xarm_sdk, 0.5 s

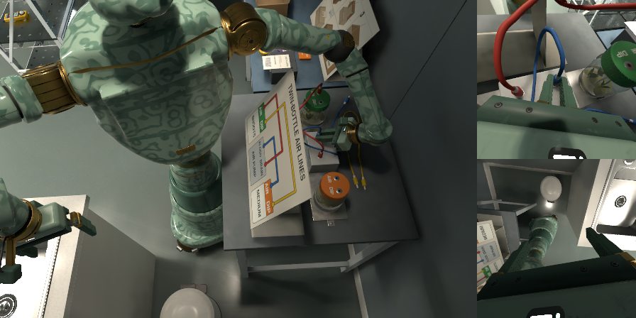R 372 -294 1321, 0 0 -100, 0 -100 0, 110. L 180 465 964, -56 -54 -63, -69 72 0, 14. Base. Camera 657 16 1959, -45 13 -89, 36 93 -5
right.set_servo_cartesian([372.1, -293.9, 1321.2, -180.0, 0.0, 0.0])
right.set_gripper_position(850)
left.set_servo_cartesian([180.1, 465.4, 964.0, -179.7, -51.2, -136.6])
left.set_gripper_position(105)
base.move(0.0, 0.0, 0.0)

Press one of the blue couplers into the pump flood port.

right.set_servo_cartesian([372.1, -293.7, 1321.2, -180.0, 0.0, 0.0])
left.set_servo_cartesian([179.9, 466.1, 947.2, -179.9, -50.9, -136.6])
left.set_gripper_position(0)
